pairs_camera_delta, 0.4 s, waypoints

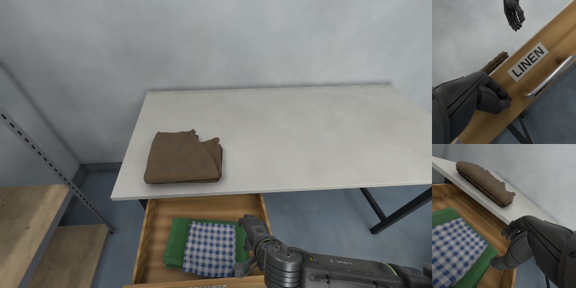R 82 271 576, -15 60 79, -10 -80 59, 49, tips 13 9 105, 18 71 106, 3 70 106, -11 71 102, -23 73 91. L -121 472 581, 9 13 99, -11 99 -12, 0, tips 12 -37 103, 18 -43 106, 4 -43 104, -10 -42 102, -23 -44 92. Base. Head 0 46. Camera 1454, 0 -70 -72

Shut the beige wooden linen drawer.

R: position x=-1 y=+0 z=+1 grip=+1 thumb thumb_x=+0 thumb_y=+0 thumb_z=+0 index index_x=+0 index_y=+1 index_z=+0 middle middle_x=+0 middle_y=+0 middle_z=+0 ring ring_x=+0 ring_y=+0 ring_z=+0 | L: position x=-1 y=-6 z=+6 thumb thumb_x=+1 thumb_y=-2 thumb_z=+0 index index_x=+0 index_y=+3 index_z=-1 middle middle_x=+0 middle_y=+0 middle_z=+1 ring ring_x=+0 ring_y=+0 ring_z=+0 little little_x=+0 little_y=+0 little_z=+0 | base forward=+0 left=+0 turn_left=+0.0
